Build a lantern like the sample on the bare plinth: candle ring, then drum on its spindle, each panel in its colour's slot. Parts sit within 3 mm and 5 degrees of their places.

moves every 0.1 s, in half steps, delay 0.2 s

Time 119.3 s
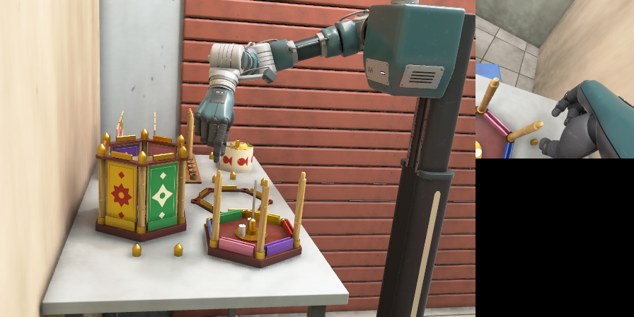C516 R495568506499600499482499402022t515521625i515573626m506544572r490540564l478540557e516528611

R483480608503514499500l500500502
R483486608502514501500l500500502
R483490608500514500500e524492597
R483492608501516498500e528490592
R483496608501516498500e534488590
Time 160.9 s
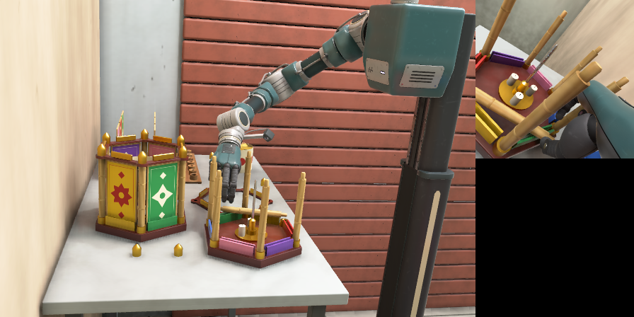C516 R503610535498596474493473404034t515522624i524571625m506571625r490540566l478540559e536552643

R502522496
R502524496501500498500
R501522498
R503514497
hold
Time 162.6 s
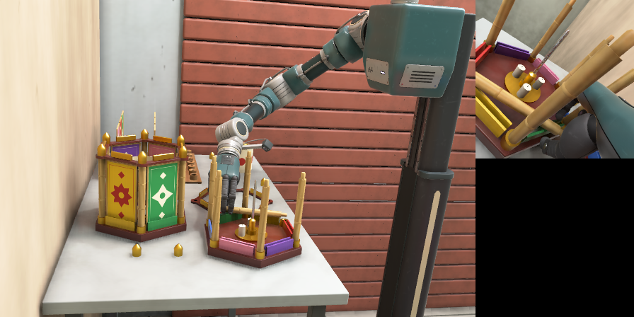C516 R503617534499596474493474404033t515523624i524571625m506571625r490540566l478540559e538555641

Rt500505500i500495500m500496500
Rt500504500i500495500m500496500
Rt500504500i500495500m500496500
Rt500504500i500495500m500496500
Rt500504500i500495500m500496500
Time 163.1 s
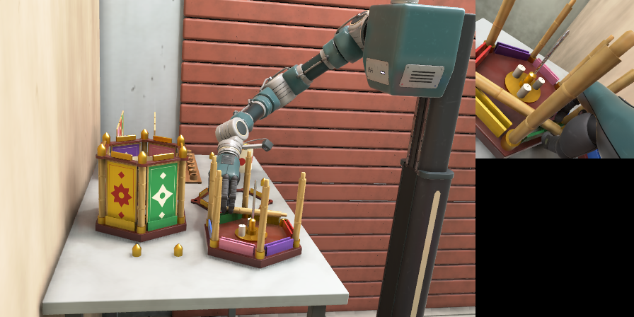C516 R503617534499597474493474404019t515530624i524563625m506565625r490540566l478540559e538555641

Rt500504500i500499500m500496500
Rt500499500m500496501
Rt500504499i499496499m500499500
Rt501512496i499492498m500496498r500500498l501500499
Rt502520493i498489497m500494496r500500497l501500497
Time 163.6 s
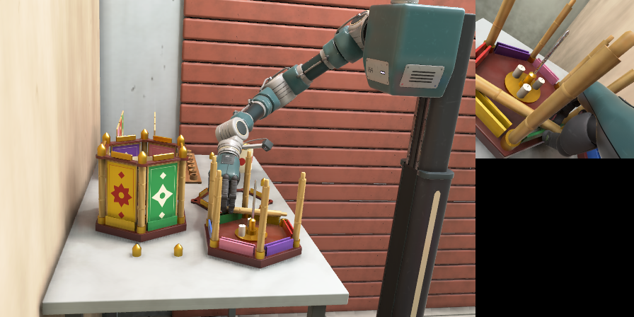C516 R503616534499596474493474404014t515532625i524561626m506561626r490540566l478540559e538555641

R501496498t502522492i498489496m500492496
R503494499i498489496r500500497
R503490499t502520493r500500497l500500498
R503486499l500500498
R501480498r500500497l500501498e491488505
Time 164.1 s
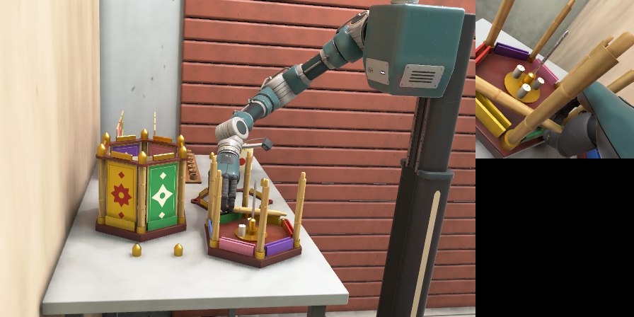C516 R503616534499596474493474404010t515534624i524559626m506560625r490540562l479540556e538554641

R501476498e491486507
R503478499t503520493m499492496r500501497l500501498e493488506
R503480499e496492505
R503488497500498500500e497494503
R503494497r500501498l500501498
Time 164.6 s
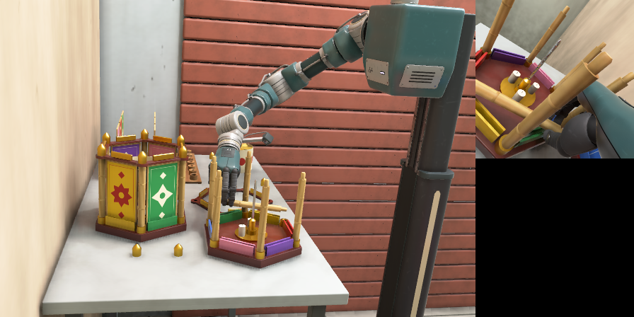C516 R503611534498597474493474404010t515534624i524559626m506560624r490541558l478541553e536552643

hold
hold
R503464497500500511500r499502499
R503430497500498522500
R504406495498498532500
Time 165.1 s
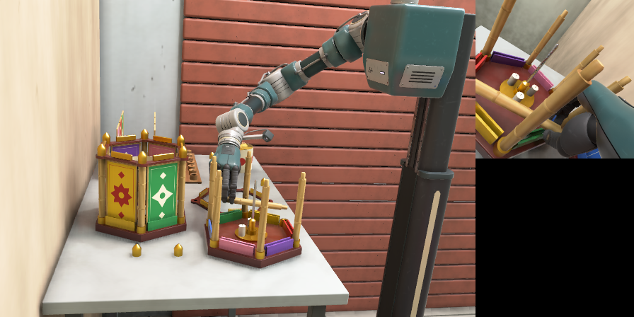C516 R503608534497596474495474404010t515534624i524559626m506560624r490542556l478542551e535550644

R507406494497498533500
R506404490498496536500
R505406487499496539500
R504408484499496539500
R503412482499498539500
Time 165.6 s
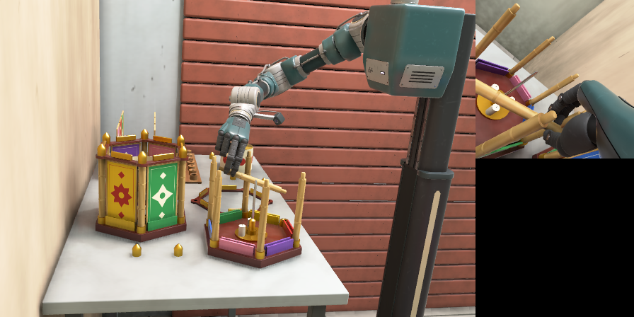C516 R503586533472592471504471404010t515534624i524559626m506560624r490543556l478542551e535545649

R505414478498496540500
R510418476498496540500
R518420473498496540500
R528430469498496540500
R547448472497496538500
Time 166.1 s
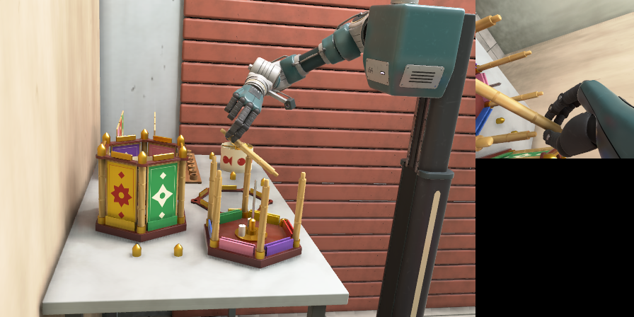C516 R503562528440574468518474405010t515534624i524559626m506560624r490543556l478542551e533545646

R566470478497496538500
R581496488499498539500
R588514496498498540500
R590532503498498540500
R585544510498496540500
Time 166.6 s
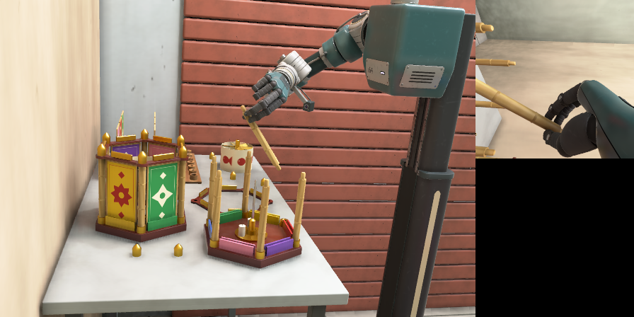C516 R516554523422552465528479406010t515534624i524559626m506560624r490543556l478542551e539557641

R579554518498496540500
R572562524499496539500
R561572530497498538500e616530555
R548580531498498536500e615520553
R534578523498496530500e598514539
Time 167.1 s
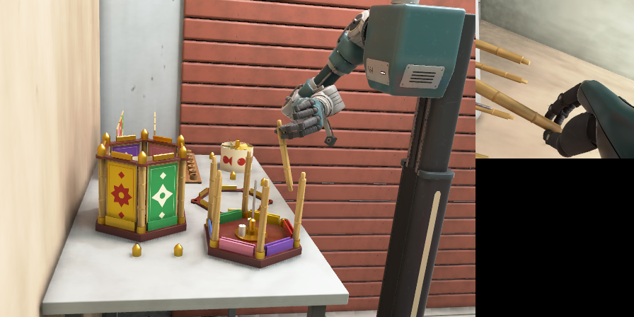C516 R537567529409519462536488408010t515534624i524559626m506560624r490543556l478542551e565570650

R518566514501498522500
R507540505501498513500
hold
hold
hold
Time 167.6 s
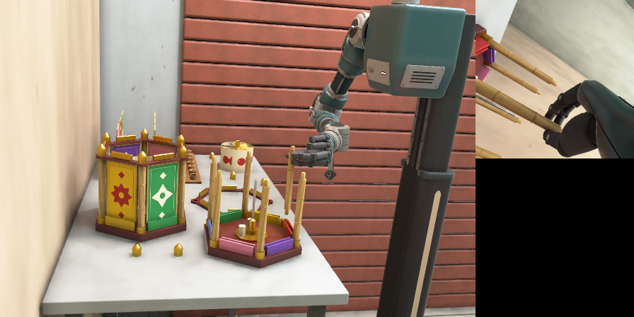C516 R541580532408504460540494408010t515534624i524559626m506560624r490543556l478542551e581573656

Rt504521492m500493497
hold
R501502498
R499506497502500501500
R500510496
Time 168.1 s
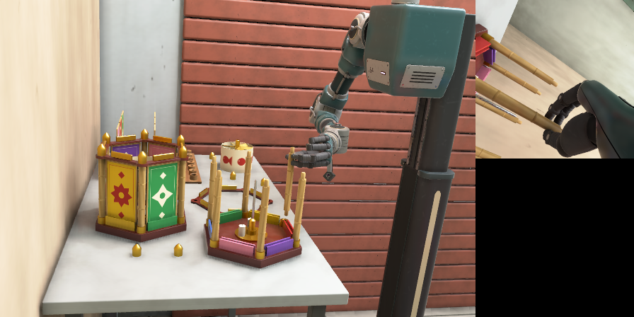C516 R541580533408504460540494408010t515534624i524559626m506560624r490543556l478542551e581573656

R500510496
R501512498
R501512498
R503512499
R503512497
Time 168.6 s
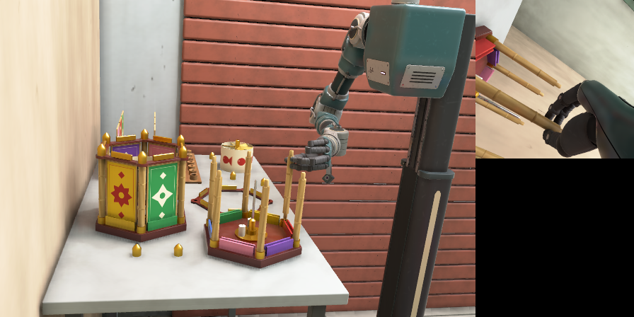C516 R541583532408504460540495408010t515534624i524559626m506560624r490543556l478542551e581573655

R503512499
R501512498
R501512498
R502510496
R503508499
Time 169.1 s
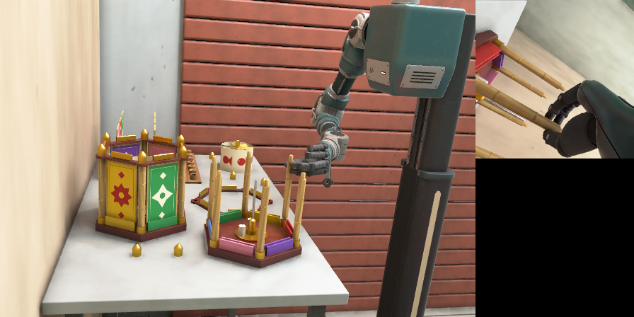C516 R541586532408504460540495408010t515534624i524559626m506560624r490543556l478542551e582573655

hold
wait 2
Rt502510497i499494498m500496499
R502498496t501500500i500499500m500499500
Rt500499500i500501500m500501500
R501496498t500499500i500502500m500502500
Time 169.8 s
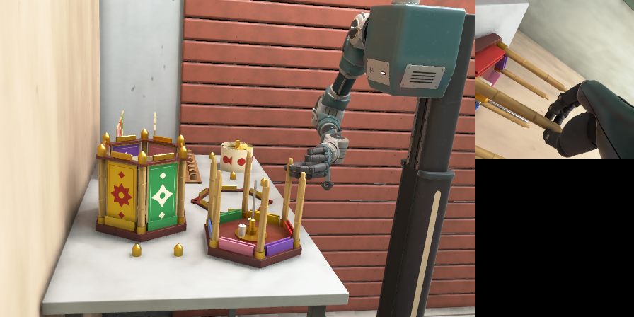C516 R541587532408504460540495408012t515533624i524559626m506560625r490543556l478542551e583574655

Rt500499500i500503500m500503500
R504496500t500498500i500503500m500503500
R528500510498504499500t500492500i500509500m500508500r500498504l500499503
R551506524494508498500t500491500i500509500m500508500r500499503
R556508541489514495500r500498507l501498506
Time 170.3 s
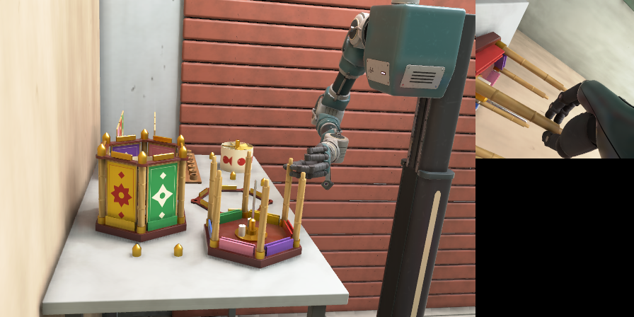C516 R542587533408504461539494408021t515529625i524564626m506565625r490543556l478542551e584573655

R541506556482522492500r500500504l500499503
R522504566476528490500r500500504l500500503
R506504568474528489500r500500502l500500502
R492502566473530491500r500500502
R486502564476530490500r500500502
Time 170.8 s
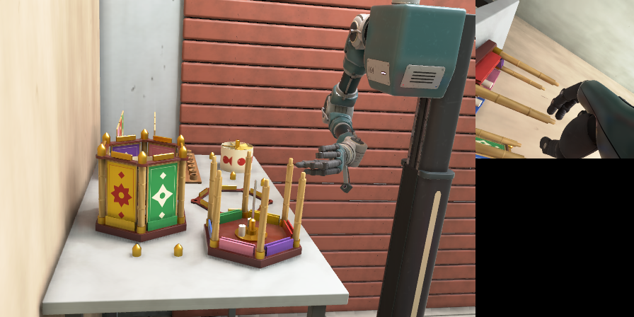C516 R550588548403506478520477405034t515522625i524571626m506571625r490541563l478540557e594570663

R484500558476530490500l501500501
R480498557476530490500r500499501e509490510
R479498556474530489500
R478498553474530489500r500499501l500499501
R478500552476530490500
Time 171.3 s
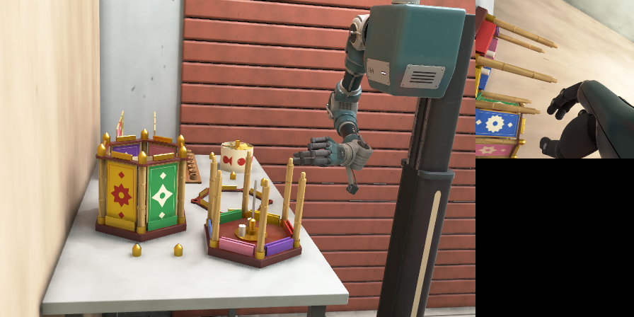C516 R546588565401514501493455411034t515522625i524571626m506571625r490541565l479540559e597567666

R477498549476530490500
R475496548474530489500
R475496548475530487500
R475496548477528488500
R475494548476528490500
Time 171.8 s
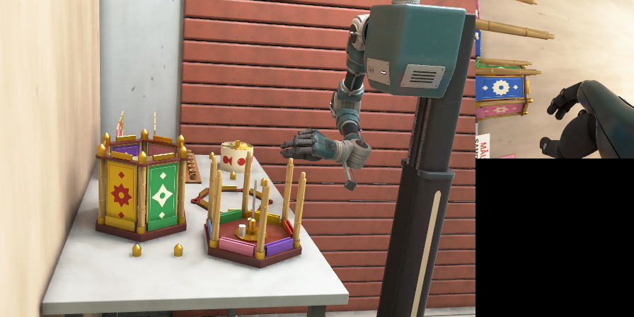C516 R540588578405525520469440426034t515522625i524571626m506571625r490540566l478539560e601566666

R475494548476530490500
R476494546474530489500
R476494546474530489500
R475494548476530490500
R474494547477528488500
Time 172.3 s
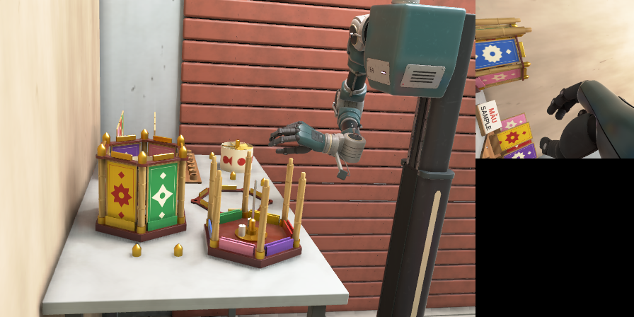C516 R533588593417542537444430455034t515522625i524571626m506571625r490540566l478539560e603566666

R474492547477528488500
R474492547476530490500e495500502
R474492546474530489500
R474492546474528489500
R475492548476528490500
